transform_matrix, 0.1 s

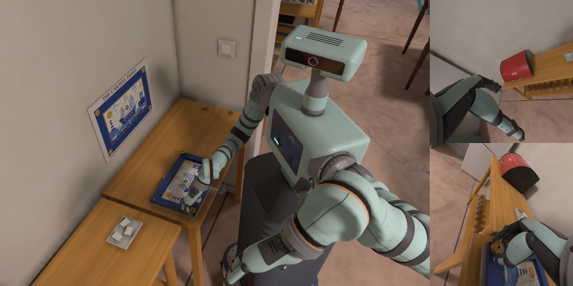R 375 -87 45, -1 0 -100, 96 28 -1, 17, tips 5 23 104, 23 51 106, 4 54 106. L 377 416 575, 0 0 -100, -100 0 0, 81, tips 13 10 103, 18 -89 104, 3 -90 105. Base. Camera 511 601 1092, -23 -68 -70, -95 31 0
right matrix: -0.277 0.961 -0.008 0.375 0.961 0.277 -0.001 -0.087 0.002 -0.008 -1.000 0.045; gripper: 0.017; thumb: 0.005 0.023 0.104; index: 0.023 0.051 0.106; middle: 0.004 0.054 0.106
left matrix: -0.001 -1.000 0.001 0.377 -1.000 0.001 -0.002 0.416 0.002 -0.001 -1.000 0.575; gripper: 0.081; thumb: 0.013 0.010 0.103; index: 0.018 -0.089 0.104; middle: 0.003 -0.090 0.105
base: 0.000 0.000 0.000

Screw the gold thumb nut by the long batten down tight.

right matrix: -0.274 0.962 -0.009 0.375 0.962 0.274 -0.002 -0.087 0.001 -0.010 -1.000 0.045; thumb: 0.003 0.023 0.103; index: 0.023 0.052 0.106; middle: 0.004 0.055 0.105
left matrix: -0.001 -1.000 0.000 0.378 -1.000 0.001 -0.003 0.415 0.003 0.000 -1.000 0.575
